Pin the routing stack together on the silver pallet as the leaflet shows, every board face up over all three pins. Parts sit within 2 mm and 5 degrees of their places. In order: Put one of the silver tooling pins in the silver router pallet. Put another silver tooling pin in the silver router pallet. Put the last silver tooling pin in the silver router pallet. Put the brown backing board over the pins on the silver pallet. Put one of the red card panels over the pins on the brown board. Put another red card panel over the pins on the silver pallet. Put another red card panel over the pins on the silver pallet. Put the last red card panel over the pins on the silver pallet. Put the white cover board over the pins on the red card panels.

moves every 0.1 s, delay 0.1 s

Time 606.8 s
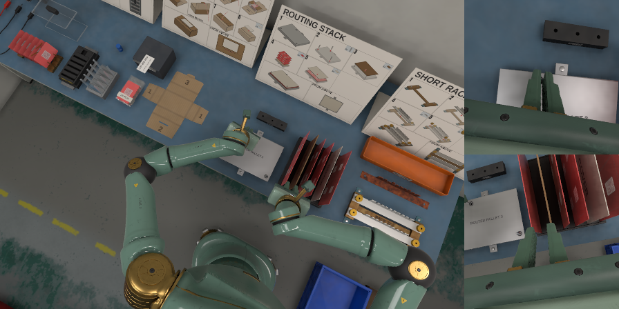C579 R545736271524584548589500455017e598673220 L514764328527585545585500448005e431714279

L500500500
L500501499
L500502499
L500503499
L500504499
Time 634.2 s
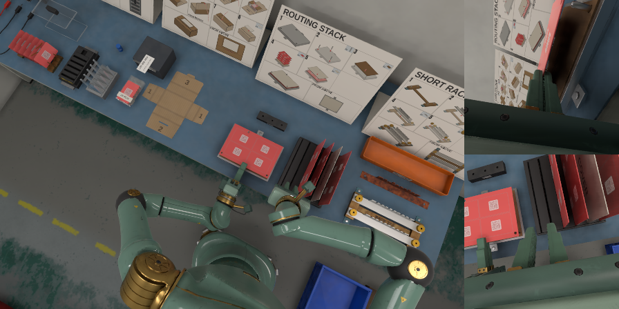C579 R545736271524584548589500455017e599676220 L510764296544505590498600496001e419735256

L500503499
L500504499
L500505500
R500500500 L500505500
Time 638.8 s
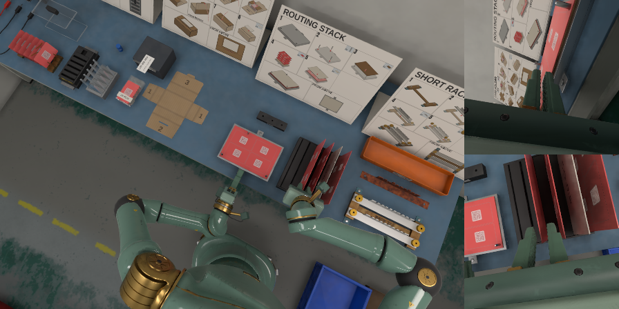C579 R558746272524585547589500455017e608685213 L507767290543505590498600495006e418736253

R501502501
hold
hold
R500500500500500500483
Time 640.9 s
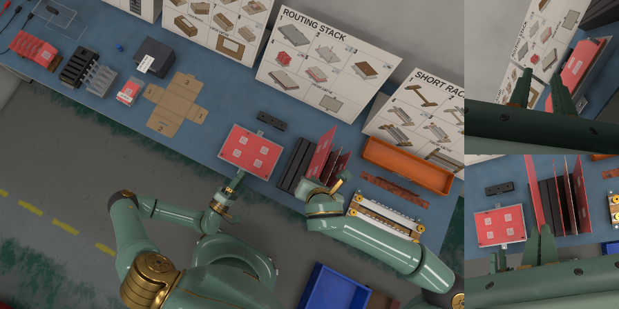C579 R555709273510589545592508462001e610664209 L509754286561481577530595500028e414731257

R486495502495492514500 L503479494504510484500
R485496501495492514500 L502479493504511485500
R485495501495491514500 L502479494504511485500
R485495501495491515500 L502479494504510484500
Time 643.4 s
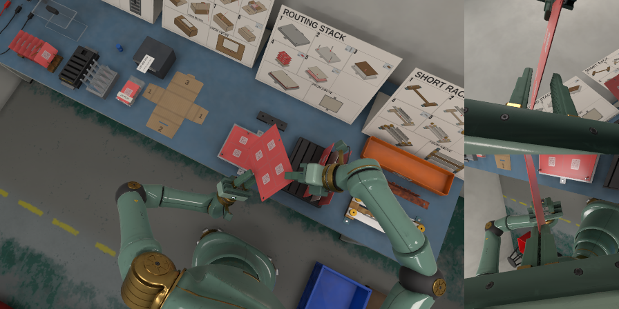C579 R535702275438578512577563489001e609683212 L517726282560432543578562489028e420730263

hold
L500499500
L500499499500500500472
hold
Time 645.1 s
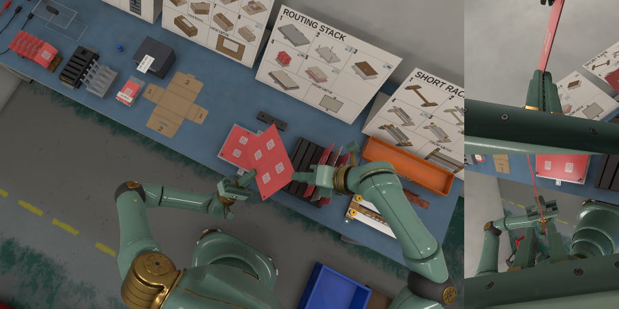C579 R543696273444581516580558487017e613678209 L517728284563439548573568491001e419729263

R517508492505508486500 L497515507496490514500
R515513493506509485500 L497515507496490514500
R510518495506509485500 L497515507496490515500
R505521497506509485500 L496516507496490515500
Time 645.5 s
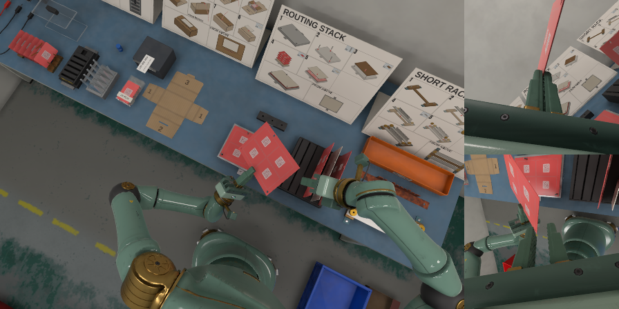C579 R549702270464589529589542481017e617675204 L516735287566456560558582497001e415727262

R500525499506509485500 L496516507496490515500
R496527501506509485500 L496516507496490515500
R495529501506509485500 L495516507496490515500
R494529501506509485500 L495516507496490514500
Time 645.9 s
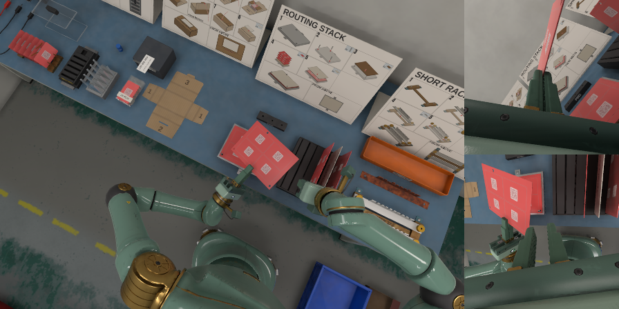C579 R548713270489591540593524471017e614673208 L514742290564474572539592499001e414727261

R494529501506509485500 L495515508496490514500
R494528502506509485500 L495515507496491515500
R495528501506508486500 L495515507496491515500
R496528500505507488500 L495515506497490515500e506503501
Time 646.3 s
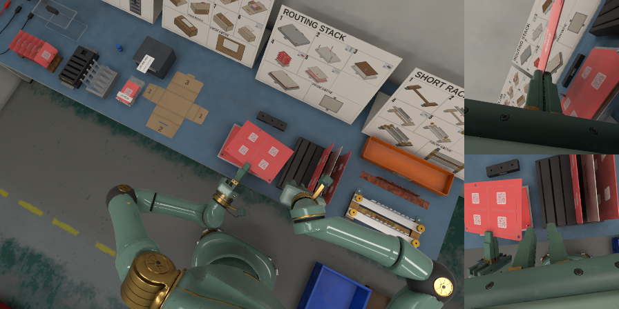C579 R546726271513587547592507461017e605673216 L512749294557492582518598497001e414728260

R497527500503505492500 L495516506497490514500
R498523500502503495500 L495517506497491513500
R499516499 L496518504497493510500
R500508499 L497518502498496506500
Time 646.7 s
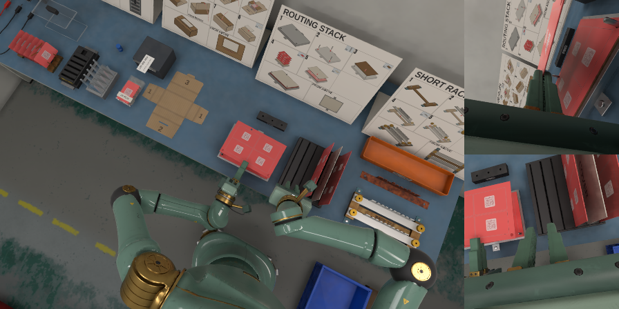C579 R545735271523584549590501456017e599676219 L510756296546505589500600494001e417731259

R500503499 L498516501499498503500
L500511500
L500506499
hold
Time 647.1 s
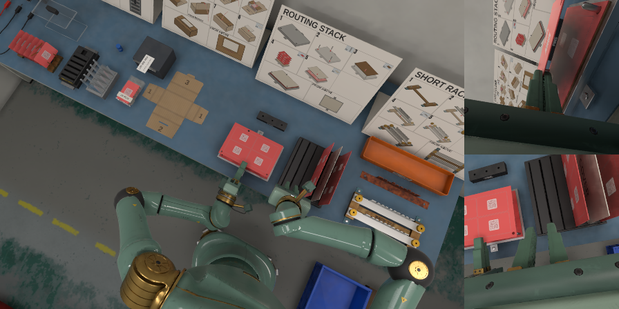C579 R545736271523584549590501456017e599677219 L510761297544507589497600493001e419733258

hold
L500499500
hold
hold
hold
L500499500
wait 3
L500500499501500500500
L500502499502499499500
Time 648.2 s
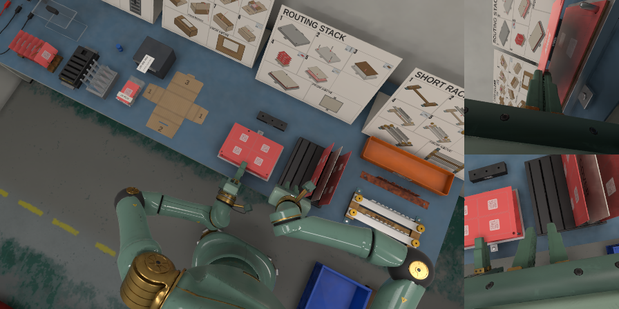C579 R545736271523584549590501456017e599677219 L510762297544507589498600493001e419733258

L501504498502499499500
L501504498502499500500
L500504498
L500505499
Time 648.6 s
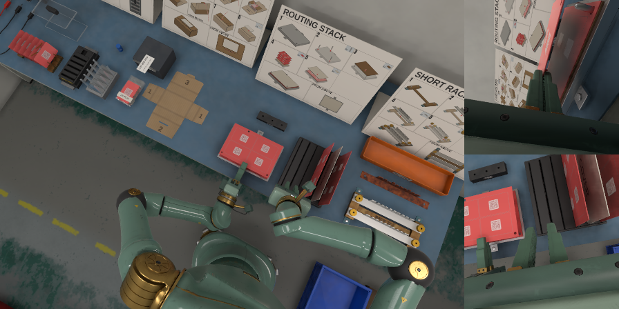C579 R545736271523584549590501456017e599677219 L510763296543505590498600495001e420734257

L500505500
L500504500
L500503500
L501504500
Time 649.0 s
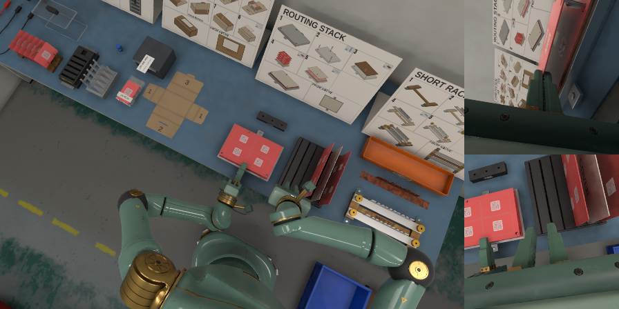C579 R545736271523584549590501456017e599677219 L510765296543505590498600495001e421735257

L501505500
L500505500
hold
hold
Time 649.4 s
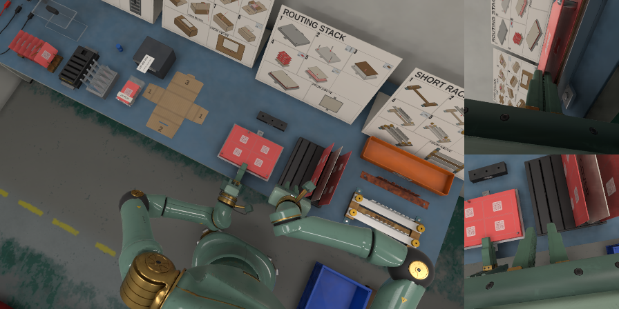C579 R545736271523584549590501456017e599677219 L510768296543505590498600496001e421736256

hold
L500498500
L500497500500500500514
L500498500500500500507
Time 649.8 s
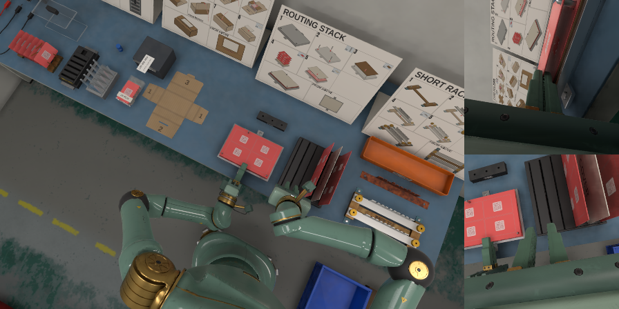C579 R545736271523584549590501456017e599677219 L510767296543505590498600495001e421736256

hold
hold
L500499499
L499499497
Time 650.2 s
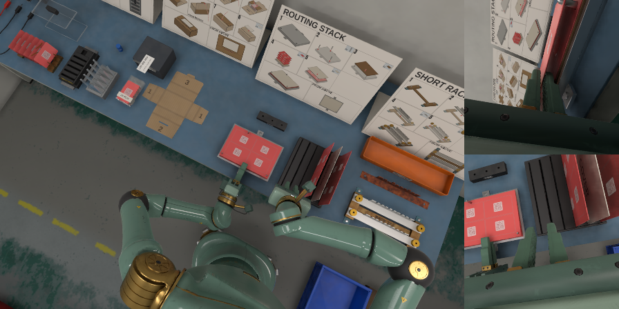C579 R545736271523584549590501456017e599677219 L510767296543505590498600495006e421736256

L497499494
L495498490
L494498487
L494498487
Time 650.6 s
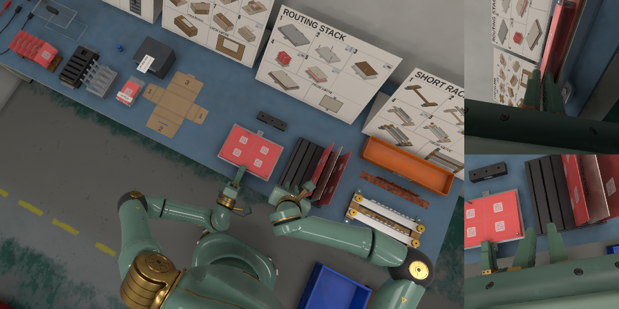C579 R545736271523584549590501456017e599677219 L509767293543505590498600495006e419736255

L495497490
L497498494
hold
hold
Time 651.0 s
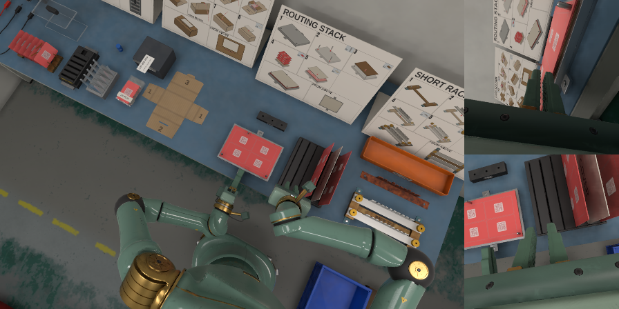C579 R545736271523584549590501456017e599677219 L507766290543505590498600495006e418736254

hold
R505499497
R511499494
R520499491499501500500
R526500488
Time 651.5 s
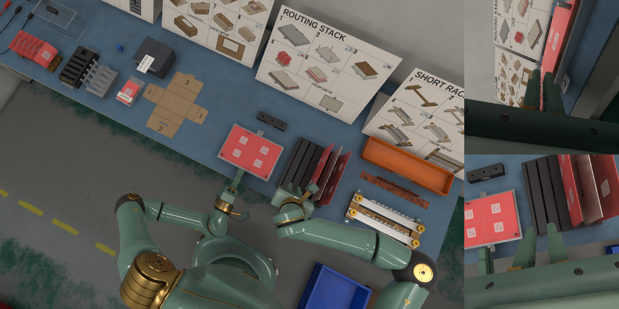C579 R550736269523584549590501456017e603676217 L507766290543505590498600495006e418736254

R529501487499500500500
R527501487
R520501491499500500500
R512501495
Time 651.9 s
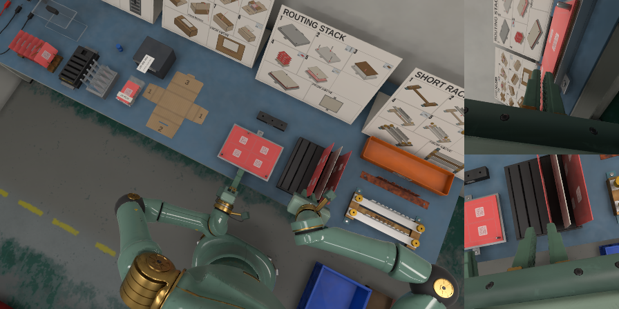C579 R561736264523585548590501456017e613677209 L507766290543505590498600495006e418736254

R505501498
R502500499
hold
hold
R501503501
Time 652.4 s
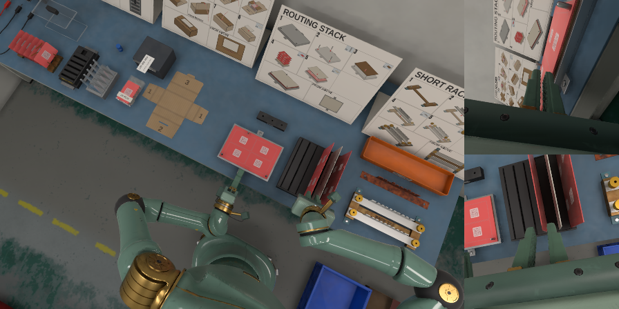C579 R562737264523585547590500456017e614677208 L507766290543505590498600495006e418736254

R502507504
R504513507
R504517509
R504518509
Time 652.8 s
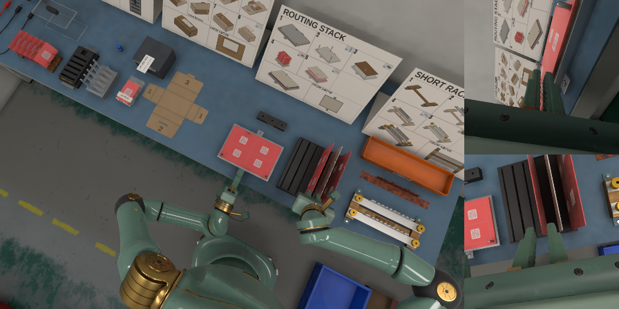C579 R563741266523585547590500456017e614681208 L507766290543505590498600495006e418736254

R504516508
R503511505
R502507503
hold
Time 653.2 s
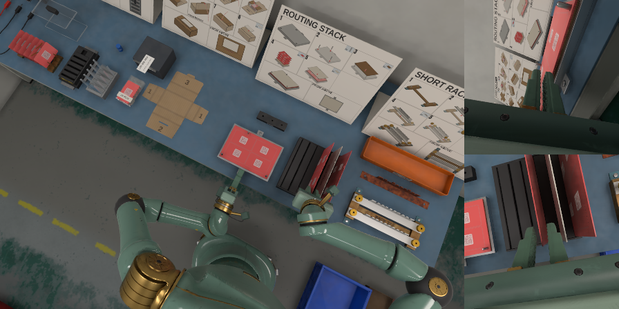C579 R565747269523585547590500456017e613685208 L507766290543505590498600495006e418736254

hold
hold
R500499500500500500483
hold
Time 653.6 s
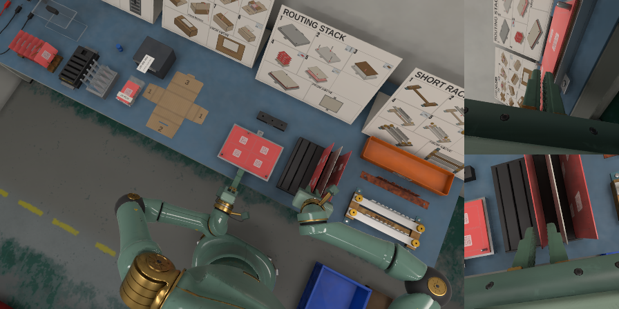C579 R565747269523585547590500456006e613685208 L507766290543505590498600495006e418736254

hold
hold
R499498499
R499495499
R500487500
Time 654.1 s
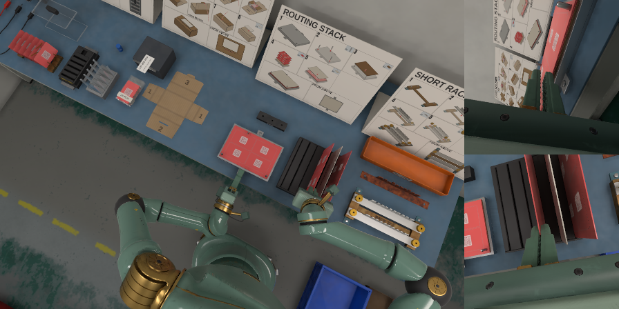C579 R565747269523585547590500456001e613684208 L507766290543505590498600495006e418736254

R500476501
R500465500 L500498499501500498500
R500455500 L501496498501502497500
R500449501 L502492497501504494522
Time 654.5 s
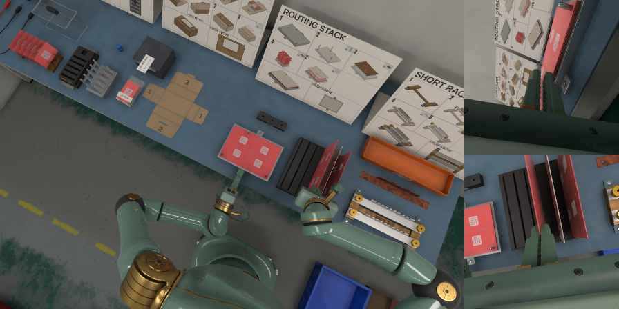C579 R565733269523585547590500456001e614675207 L508766290544503590500600496006e418736254

R500447501 L503486496502507490500
R498452501500499501500 L503483495503509487500
R496459501499498503500e499481496 L503481494504510485500
R492469502498496507500 L503480494504510485500
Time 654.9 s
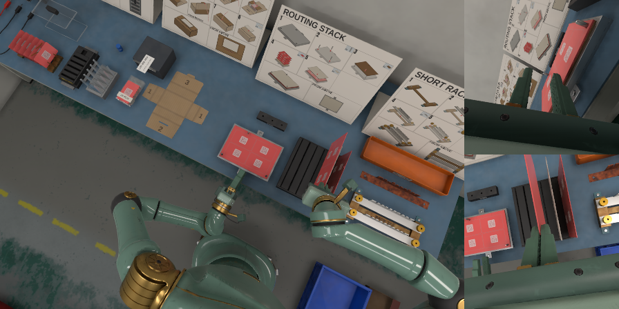C579 R564714270521586547590502457001e614663205 L509759288554492584517599499028e415733255

R487480503496494510500 L503480494504511485500
R484489504496493512500 L503480494504511484500
R482494504495492514500 L503479494504511484500
R481496503495491515500 L503479494504510485500
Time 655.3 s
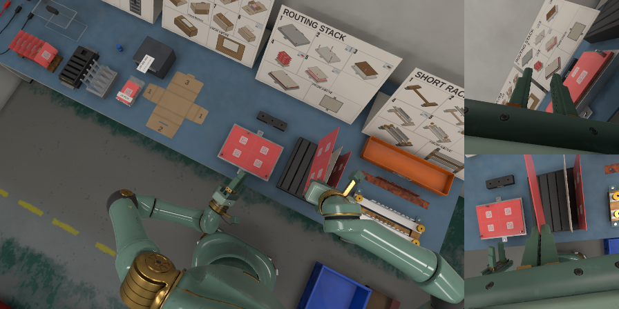C579 R558708272501591542593515466001e615665205 L510751285563474574539592499028e413730257

R481496503495491514500 L502480494504510485500
R481496503495492514500 L502480494505510484500e503497506
R481495503495492514500 L502479494505511484500
R481495503495491515500 L502479494504511485500
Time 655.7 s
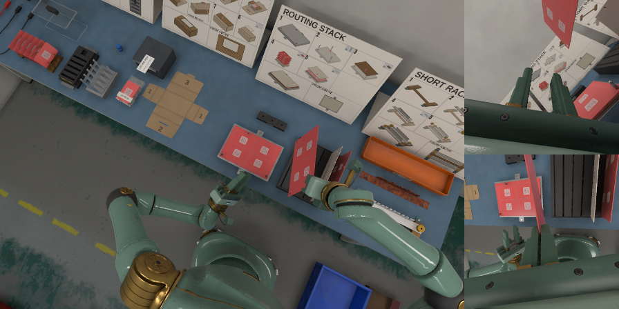C579 R550706273477591533591532475001e615671206 L511742283565456562558581497028e414729259

R481495502495491515500 L501479494504510485500
R481494502495491514500 L501480494504510485500
R481494502495492514500 L501481493504510485500
R482494502495492514500 L500484494503508488500
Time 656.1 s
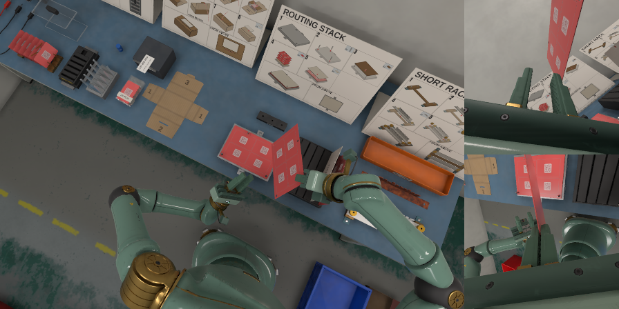C579 R542704274454586522585549484001e612677209 L512734280562439549573568491028e416730260

R483495502496492513500 L500488496502505491500
R486495502497494511500 L500493498502503495500
R490496501497496508500 L500497499
R495497500498498505500
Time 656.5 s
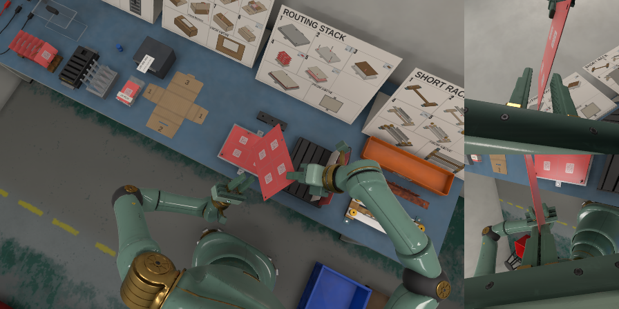C579 R536702275439579512578562488001e609681212 L512731280559433545578561488028e417730260

R497499499500499502500
hold
L500500499500500499500
hold
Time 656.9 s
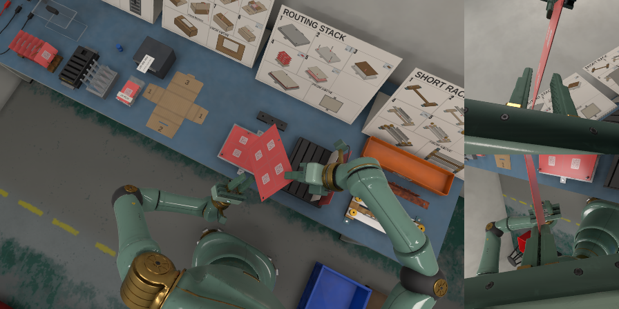C579 R535702275438578512577563489001e609682212 L512731279559433545578561488028e417730260

L500500500500500500500
L501499500
L502497501501501500500
L506495503
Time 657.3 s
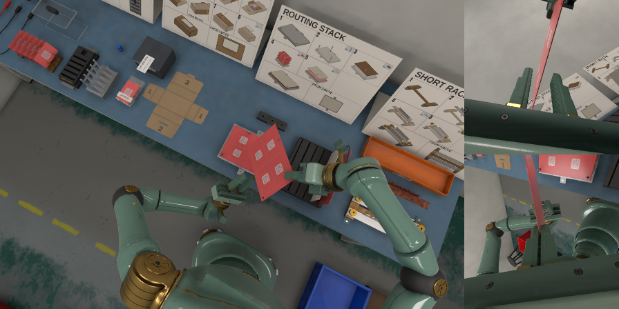C579 R536702275438578512577563489001e609682212 L512731280559432544578561488028e418730260

L509493506502501500500
L510491506
L509490506
L507492505
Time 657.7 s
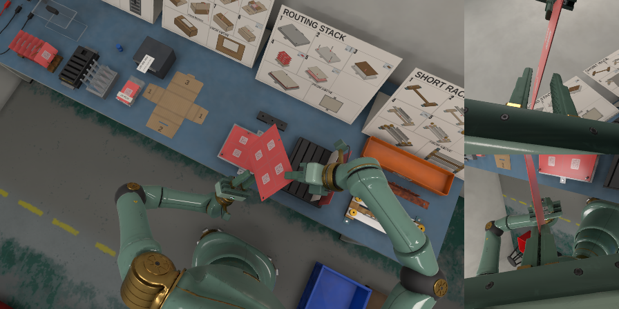C579 R536702275438578512577563489001e609682212 L516727282559432542578561489028e420730262

L505494503501500500500
R500499500
hold
hold
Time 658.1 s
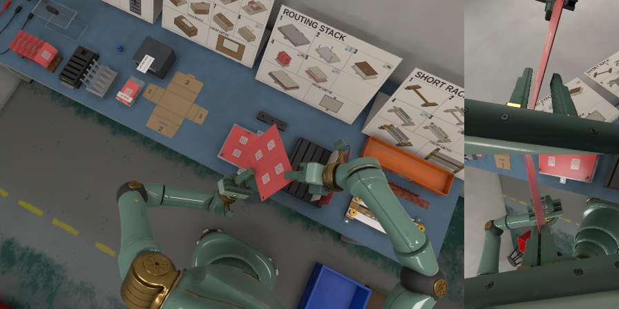C579 R536702275438578512577563489001e609682212 L517726283559431542578561489028e421730263

L500499500500500500472
hold
hold
L500500499
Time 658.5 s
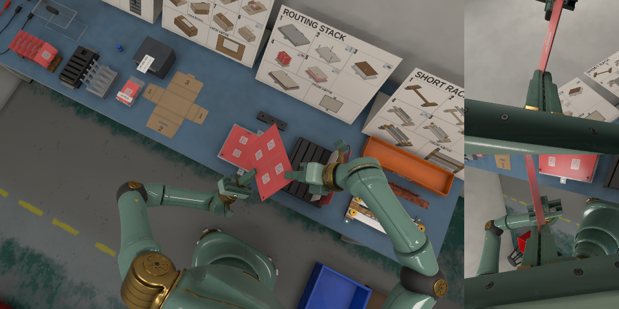C579 R536702275438578512577563489001e609682212 L517726283560431542578561489001e421730263

R500500499500500500516
hold
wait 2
R500498499
R504494499 L500499500500500500500
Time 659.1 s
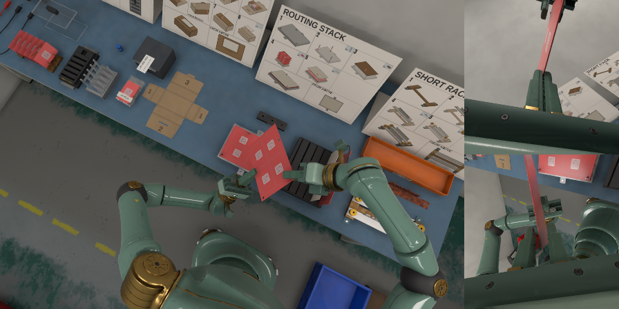C579 R536702275438578512577563489017e609682212 L517726283559431542578561489001e421730263

R508490498 L500500500500500501500
R514486496501501498500 L499502501499498503500
R519485495502503496500 L499506502498496506500
R520492493503505492500 L498510504497493510500
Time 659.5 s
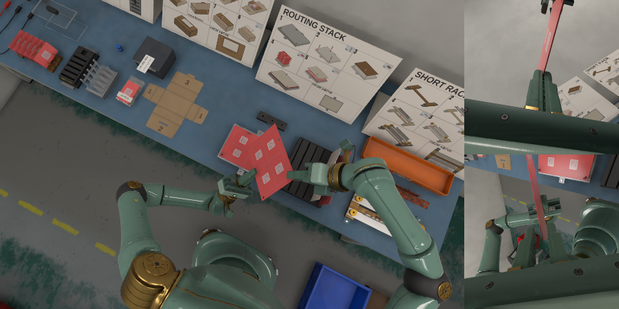C579 R540697274440579513578562488017e612678210 L517727284561434544577564490001e420729263

R518502492504507489500 L498513506497491513500
R516509492505508486500 L497515507496490514500
R515513493506509485500 L497516507496490514500
R511517494506509484500 L497516506496490515500e494496501
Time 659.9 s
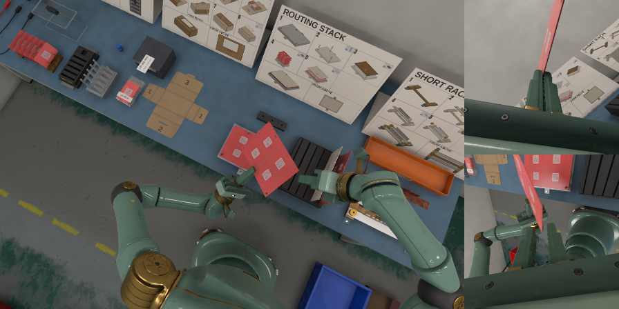C579 R548699271455586524586549483017e616674205 L517733287565448555564576496001e416728262

R505521496506509485500 L496515506496490515500
R500525500506509485500 L496515507496490515500
R496527501506509485500 L496516507496490514500
R495528501506509485500 L496516507496490514500
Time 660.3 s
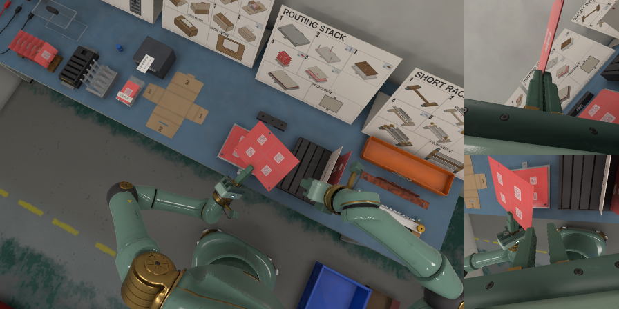C579 R549709270479591536592531475017e615672206 L515739289566466567546589499001e414727262

R494529501506509485500 L495515507496490515500
R494529501506509485500 L495515507496490515500
R494528501506509485500 L495515506496490515500
R495528501506508486500 L495515506496490514500
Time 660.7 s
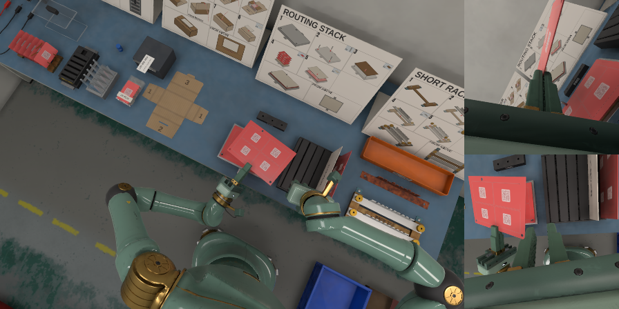C579 R547721271504590544592513464017e607671213 L513746293560484578526596499001e414728261

R496528500505507488500 L495515506496490514500
R497527500503505491500 L495516506496490514500
R498523500502503495500 L495517505496491513500
R499515499501502498500 L496518504497493510500
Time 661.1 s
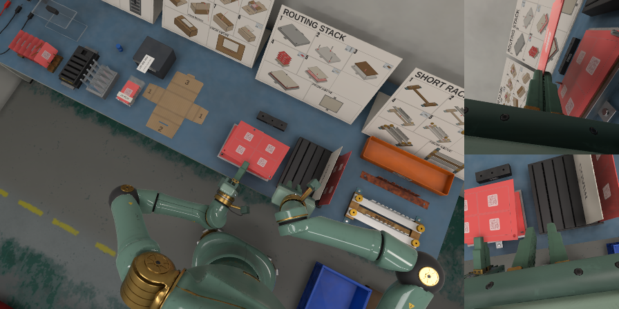C579 R546733272522585548590501457017e600674219 L511753296549501587506600495001e417731259

R500508499 L498519502498496506500
R500503499 L499516501500498503500
L499511500500499501500
L499505499
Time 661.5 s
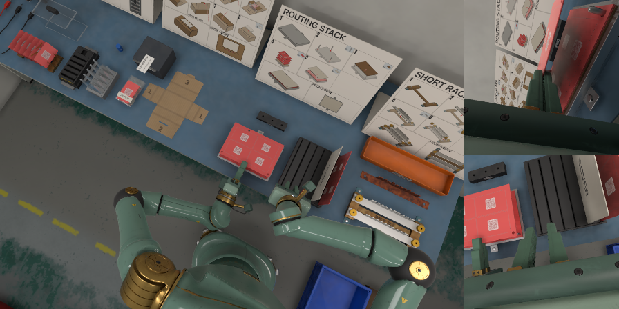C579 R546736271523584548589501455017e599675220 L510761297544507589498600494001e419733258

L500501499
hold
hold
L500501499
L500503499502501500500
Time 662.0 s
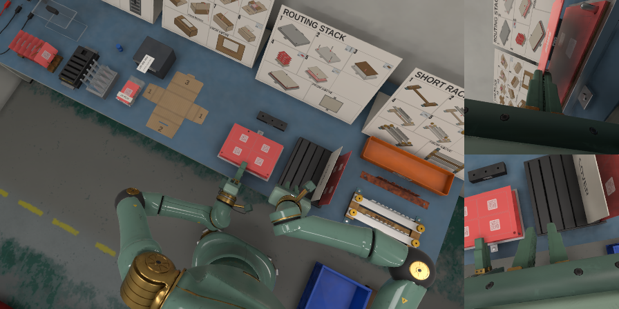C579 R546736271523584548590501455017e599675220 L510762297544507590498600493001e419733258

L500504498
L500504498502500499500
L500505498
L500505499501500500500
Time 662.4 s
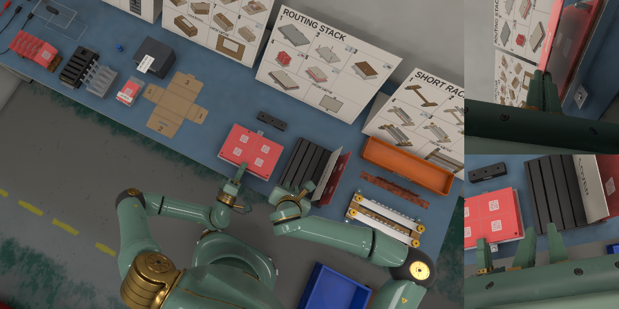C579 R546736271523584548590501455017e599675220 L510764296544505589499600495001e419734257

L500504500
L500504500
L500504500
L500504500
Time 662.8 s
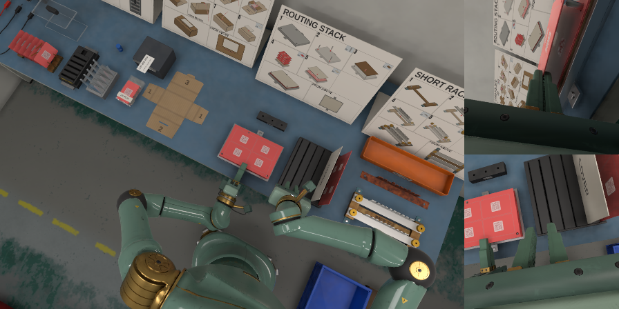C579 R546736271523584548590501455017e599675220 L510766296544504589499600496001e420735256

L500504500
L500503500
L500501500
L500500500
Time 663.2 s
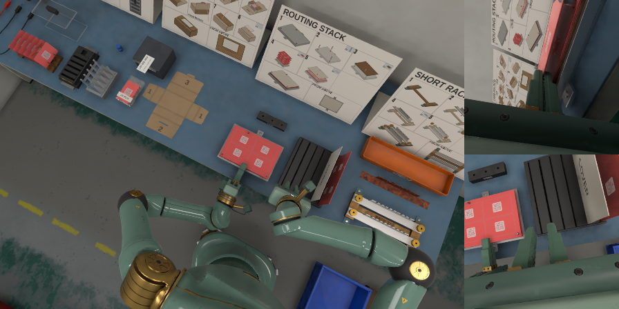C579 R546736271523584548590501455017e599675220 L510767296544505589499600496001e420735256

hold
hold
L500498500
L500497500500500500514
L500497500500500500507
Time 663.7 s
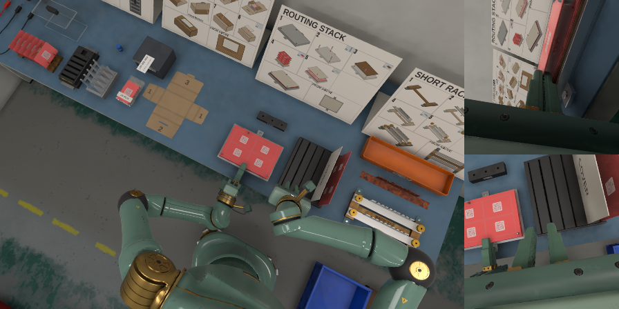C579 R546736271523584548590501455017e599675220 L510767296544505589498600496008e420735256

hold
hold
L500500499
L499499497
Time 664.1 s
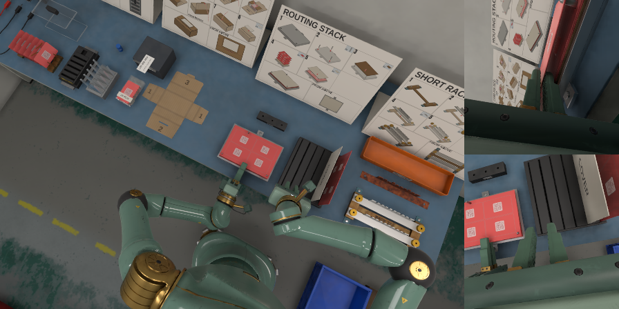C579 R546736271523584548590501455017e599675220 L510767296544505589498600496006e420735256

L497499494
L495499490
L493498487e496499497
L494497487
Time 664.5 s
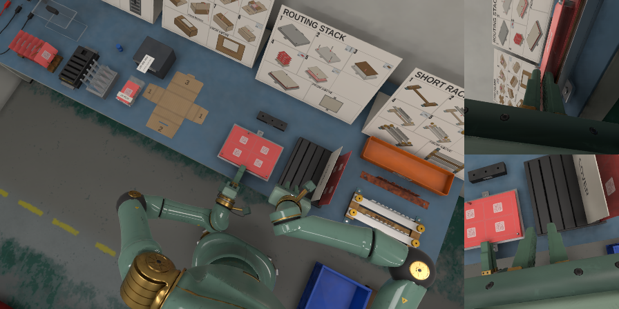C579 R546736271523584548590501455017e599675220 L508767293545505589498600495006e419735255

L495497490
hold
L499499498
hold
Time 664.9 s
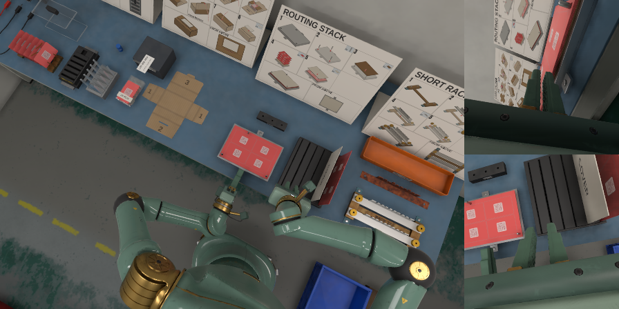C579 R546736271523584548590501455017e599675220 L507766290544505589498600496006e417735255

hold
hold
hold
L500500499
L500501499
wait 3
R506500497
